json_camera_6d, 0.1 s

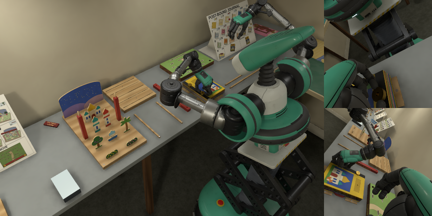R 416 -403 1499, -22 79 57, -86 12 -49, 36, tips 15 22 125, 23 73 125, 6 72 125, -10 40 66, -21 39 59. L 229 -79 1484, 1 72 69, -80 -41 44, 12, tips 19 -28 107, 18 -64 108, 7 -45 63, -10 -43 56, -22 -42 51. Base. Camera 992, 0 -73 -68
{"right": {"position": [0.416, -0.403, 1.499], "rotation": [0.455, 0.601, -0.657, -0.864, 0.120, -0.489], "gripper": 0.036, "thumb": [0.015, 0.022, 0.125], "index": [0.023, 0.073, 0.125], "middle": [0.006, 0.072, 0.125], "ring": [-0.010, 0.040, 0.066], "little": [-0.021, 0.039, 0.059]}, "left": {"position": [0.229, -0.079, 1.484], "rotation": [-0.606, 0.553, -0.571, -0.795, -0.415, 0.443], "gripper": 0.012, "thumb": [0.019, -0.028, 0.107], "index": [0.018, -0.064, 0.108], "middle": [0.007, -0.045, 0.063], "ring": [-0.010, -0.043, 0.056], "little": [-0.022, -0.042, 0.051]}, "base": [0.000, 0.000, 0.000]}

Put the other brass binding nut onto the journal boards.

{"right": {"position": [0.416, -0.403, 1.499], "rotation": [0.455, 0.602, -0.656, -0.864, 0.121, -0.488], "gripper": 0.036, "thumb": [0.015, 0.021, 0.125], "index": [0.024, 0.073, 0.125], "middle": [0.006, 0.073, 0.126], "ring": [-0.010, 0.041, 0.066], "little": [-0.021, 0.039, 0.059]}, "left": {"position": [0.227, -0.079, 1.484], "rotation": [-0.155, 0.680, -0.717, -0.988, -0.104, 0.115], "gripper": 0.016, "thumb": [0.018, -0.023, 0.107], "index": [0.017, -0.068, 0.107], "middle": [0.007, -0.044, 0.063], "ring": [-0.010, -0.043, 0.056], "little": [-0.021, -0.041, 0.051]}, "base": [0.000, 0.000, 0.000]}
